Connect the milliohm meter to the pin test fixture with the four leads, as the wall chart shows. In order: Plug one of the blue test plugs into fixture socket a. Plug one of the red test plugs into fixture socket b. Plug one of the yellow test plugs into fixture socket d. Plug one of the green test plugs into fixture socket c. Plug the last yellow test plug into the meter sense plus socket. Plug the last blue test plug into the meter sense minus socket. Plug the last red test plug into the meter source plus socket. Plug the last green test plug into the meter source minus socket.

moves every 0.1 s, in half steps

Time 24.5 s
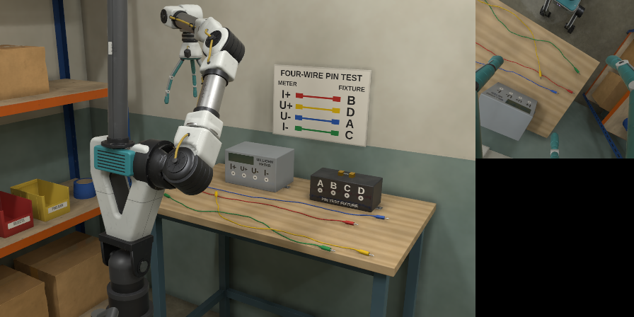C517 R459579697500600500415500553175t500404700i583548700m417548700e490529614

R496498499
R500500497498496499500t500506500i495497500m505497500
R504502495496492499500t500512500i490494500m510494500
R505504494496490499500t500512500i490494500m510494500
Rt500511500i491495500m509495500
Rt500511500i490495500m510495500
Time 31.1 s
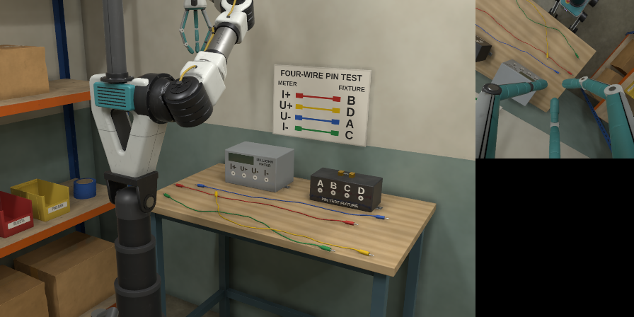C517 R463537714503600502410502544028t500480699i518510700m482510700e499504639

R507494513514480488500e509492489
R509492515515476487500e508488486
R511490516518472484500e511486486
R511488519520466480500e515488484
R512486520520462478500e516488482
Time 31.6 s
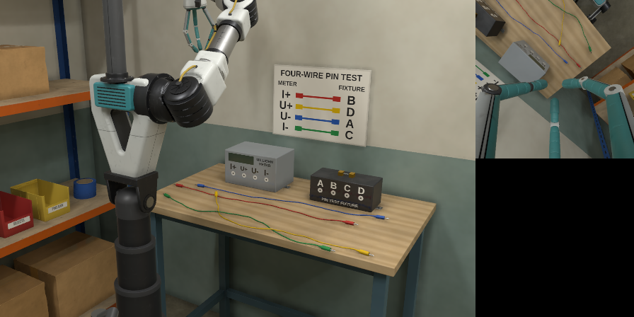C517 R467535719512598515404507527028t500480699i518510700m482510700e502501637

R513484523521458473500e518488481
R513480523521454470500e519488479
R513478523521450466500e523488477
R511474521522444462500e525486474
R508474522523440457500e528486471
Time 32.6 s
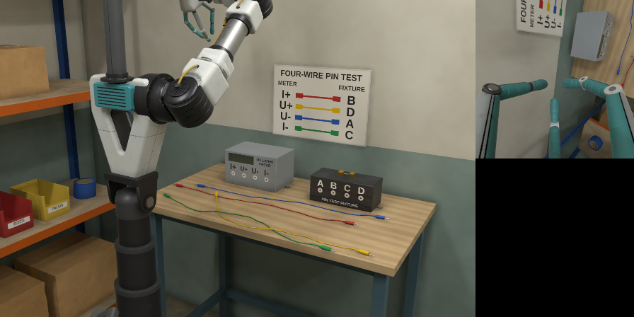C517 R472524730533572561435564460028t500480699i518510700m482510700e511495625

R468474498513420424500e534484456
R459478491511418417500e534486453
R449484481510416412500e534486450
R438494469510414406500e535488449
R426504455509412401500e537488445
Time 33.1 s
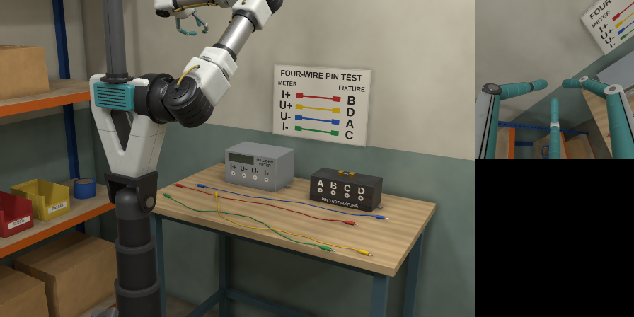C517 R463519729525548584512585448028t500480699i518510700m482510700e517491615

R417516440508410395500e537490443
R406518429514408394500e541492438
R408504436524418410500e541498441
R423470463537436450500e540506452
R447434497543458493500e536512467
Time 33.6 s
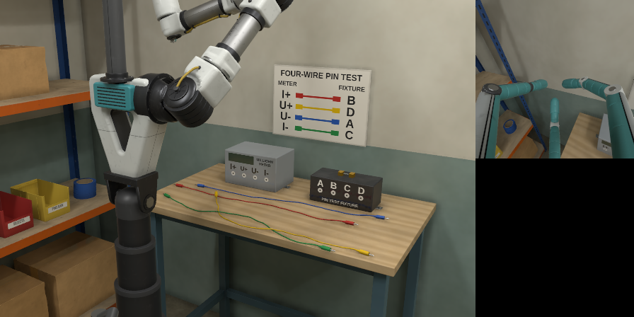C517 R444517719497524597578561487028t500480699i518510700m482510700e524489604

R470408522545470527500e533518480
R486400535541476545500e533520487
R496406535536476548500e533524490
R501420528530474546500e532526492
R504440524525470540500e533528493
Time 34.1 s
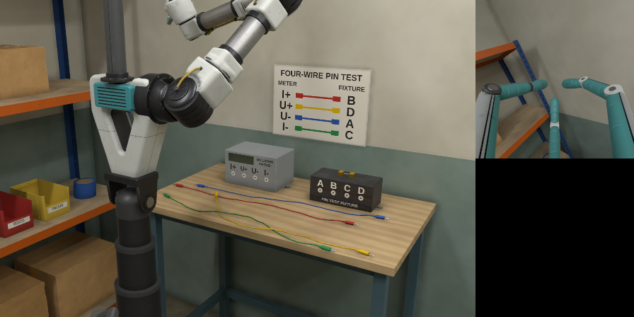C517 R441496725478494597556581518028t500480699i518510700m482510700e529492601

R506464522517466536500e538534497
R508492532503462538500e549556512
R514516541488458541500e561586530
R522528550477460543500e568612543
R533534551471462543500e570628547
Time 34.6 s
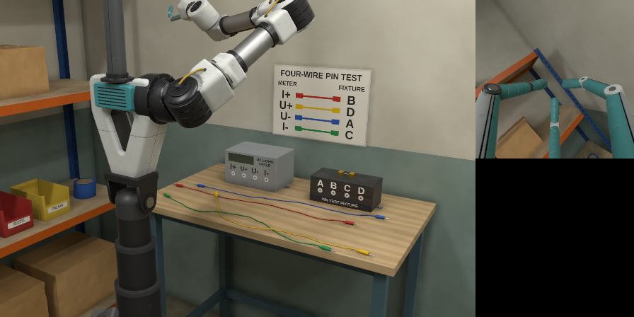C517 R443496732456487589525593526028t500480699i518510700m482510700e537503604

R547538550470468542500e565636543
R562546548468472541500e558642540
R579558549465476539500
R593572550463480537500
R606586547460484538500e541648512
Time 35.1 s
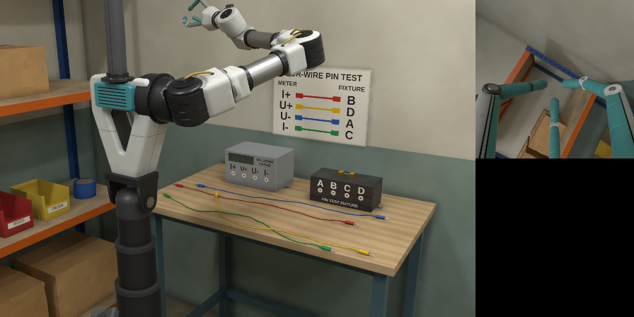C517 R457508742444494582494600504028t500480699i518510700m482510700e548529612

R616602543460488538500e535648504
R626620537457492535500e529644495
R633638530456494534500
R636654520451498533500e517638478
R639668510450500532500e512634471
